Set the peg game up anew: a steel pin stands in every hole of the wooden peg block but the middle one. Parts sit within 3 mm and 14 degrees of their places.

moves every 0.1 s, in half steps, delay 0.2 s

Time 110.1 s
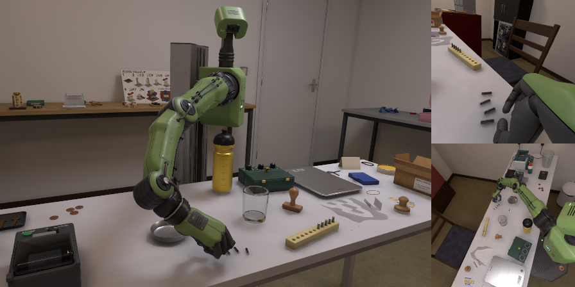C514 R504608426521589539590498456004t518533606i518561608m507543574r490540566e476536480

hold
R503500502
R508504511504500497500
R514510519506500497500
R515516522507500495500
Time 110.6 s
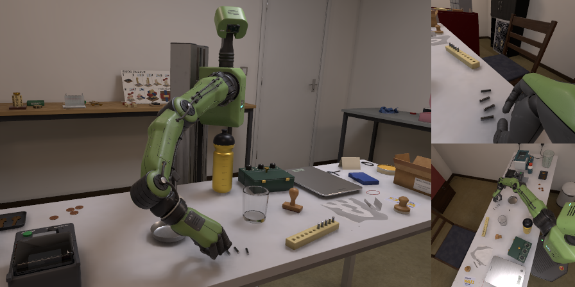C514 R504608427521589540589499455004t518533606i518561608m507543574r490540566e476536480

R514520519506502497500
R509520512504504497500
R504516505
R502514501500502500500
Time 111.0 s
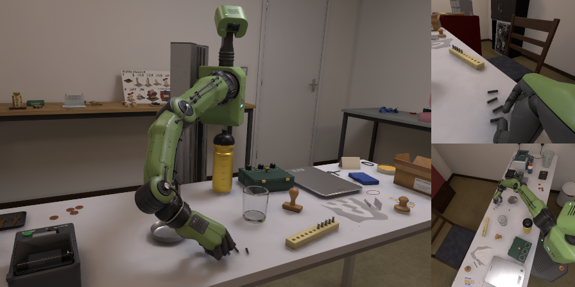C514 R507611431524586544589499454004t518533606i518561608m507543574r490540566e474537481

R502510501
hold
R499502502
hold
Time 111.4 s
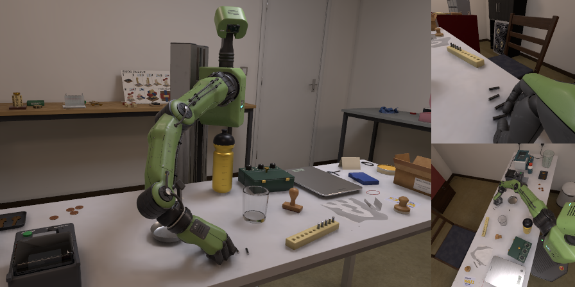C514 R507614432525586544588499453004t518533606i518560608m507543574r490540566e474538481

hold
Rt500504501i501495500
hold
Ri501495500
Rt499497500i500495500
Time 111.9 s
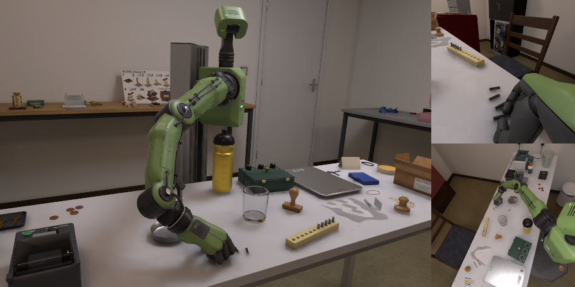C514 R507614432525586544588499453000t518535606i519558608m507543574r490540566e474538481

Rt499497500i500497500
Rt499500499i500498498
Rt500503499i501498498m500500497r500500497
Rt500504499i501497498
